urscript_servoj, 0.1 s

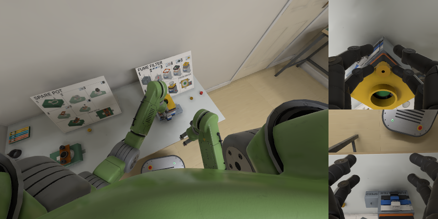R joints -3 -51 34 130 119 149 17, 232 -190 179, 0 0 -100, -26 97 0, 79, tips 18 -48 147, 18 47 146, -18 48 147, -18 -48 147. L joints -34 -7 43 75 123 144 36, 414 -32 161, 0 0 -100, 52 85 0, 28, tips 19 22 146, 18 -22 146, -18 -22 146, -18 23 147. Torso joints 814. Base. Camera 93 -11 860, 44 -7 -89, -17 -99 0
servoj([-0.0481, -0.8859, 0.5952, 2.2716, 2.0763, 2.6036, 0.2927]) # right
rq_move(95) # right
set_thumb([0.018, -0.048, 0.147]) # right
set_index([0.018, 0.047, 0.146]) # right
set_middle([-0.018, 0.048, 0.147]) # right
set_ring([-0.018, -0.048, 0.147]) # right
servoj([-0.6001, -0.1222, 0.7483, 1.3090, 2.1513, 2.5122, 0.6321]) # left
rq_move(198) # left
set_thumb([0.019, 0.022, 0.146]) # left
set_index([0.018, -0.022, 0.146]) # left
set_middle([-0.018, -0.022, 0.146]) # left
set_ring([-0.018, 0.023, 0.147]) # left
set_torso([0.814])
set_base([0.000, 0.000, 0.0000])

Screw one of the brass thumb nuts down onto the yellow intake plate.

rq_move(94) # right
set_index([0.018, 0.048, 0.146]) # right
servoj([-0.6204, -0.0650, 0.6471, 1.3750, 2.1138, 2.5578, 1.1092]) # left
set_middle([-0.018, -0.022, 0.147]) # left
set_base([0.000, 0.000, -0.0001])
